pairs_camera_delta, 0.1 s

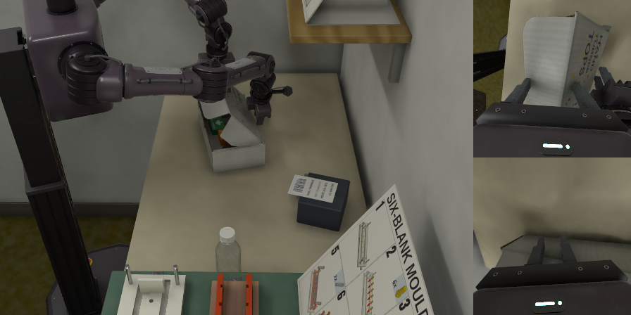R 76 -138 1892, -3 48 88, 21 86 -46, 30. L -72 -225 1792, -8 78 62, 97 -7 21, 83. Base. Camera 1174, -2 -77 -64

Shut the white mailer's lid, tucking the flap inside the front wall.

R: position x=-8 y=+2 z=-2 | L: position x=-2 y=+13 z=+7 rotation rx=+0.5 ry=+4.4 rz=-5.3 grip=-1 | base forward=+0 left=+0 turn_left=+0.0
